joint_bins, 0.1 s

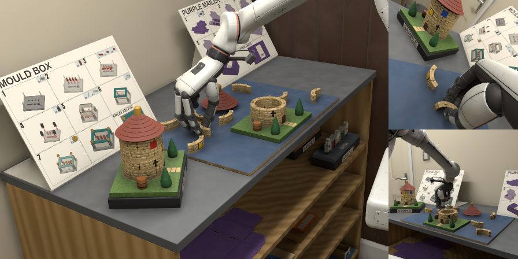R joints 8 24 98 31 54 -101, 673 35 35, 0 0 -100, 65 76 0, 6, tips 21 49 176, 34 75 178, 9 77 177, -14 57 91, -30 56 81. Torso joints 430. Base. Camera 31 1316 708, 41 -80 -43, -90 -43 -6

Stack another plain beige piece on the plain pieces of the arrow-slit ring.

128 125 130 127 127 132 0 128 128 128 128 128 128 128 128 128 128 128 127 128 128 127 128 128 128 128
